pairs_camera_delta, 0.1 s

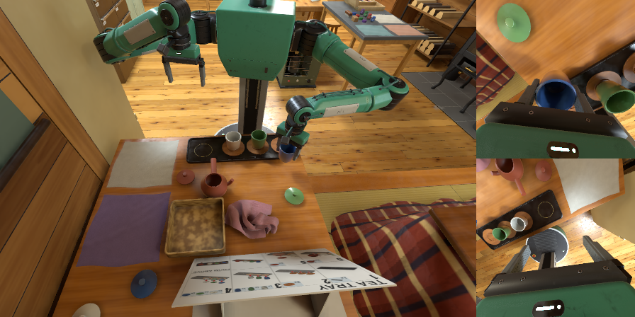R -185 -281 774, -2 65 76, -98 -15 10, 110. L 195 -24 860, -2 65 76, -76 -50 41, 66. Base. Camera 725, 2 -65 -76

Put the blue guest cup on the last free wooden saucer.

R: position x=+0 y=+0 z=+0 rotation rx=-0.1 ry=+0.0 rz=+0.0 | L: position x=+0 y=-7 z=+5 grip=-26
